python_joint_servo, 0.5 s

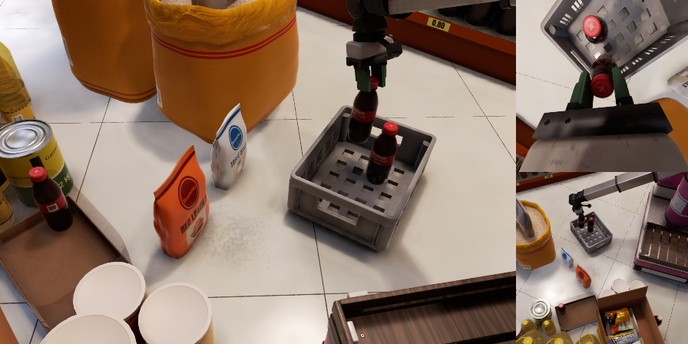R joints 74 61 231 233 -1 -82 -3, 166 -788 267, -11 33 -94, 94 33 0, 32. Camera 585 19 854, -13 -69 -71, -98 18 1
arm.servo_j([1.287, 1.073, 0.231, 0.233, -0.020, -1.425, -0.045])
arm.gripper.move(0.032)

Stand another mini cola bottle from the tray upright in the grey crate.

arm.servo_j([1.288, 1.008, 0.251, 0.253, -0.020, -1.360, -0.044])
arm.gripper.move(0.026)
